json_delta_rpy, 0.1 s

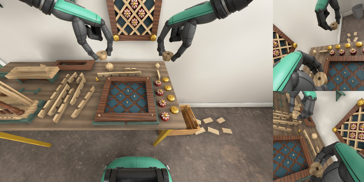R 463 -105 265, -1 12 -99, 70 71 8, 28, tips 15 25 124, 23 68 125, 6 67 125, -10 42 56, -22 42 51. L 466 113 267, -4 -11 -99, -58 82 -6, 27, tips 16 -24 124, 24 -66 125, 6 -67 125, -10 -43 56, -22 -42 51. Base. Head 0 38. Camera 182 -1 422, 63 0 -78, 0 -100 0

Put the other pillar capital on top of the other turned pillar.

{"right": {"grip": 0.13, "thumb": {"thumb_x": 1.5, "thumb_y": 0.0, "thumb_z": -0.8}}, "left": {"grip": 0.13}, "base": {"forward": -1.1, "left": 6.3, "turn_left": 0.0}}
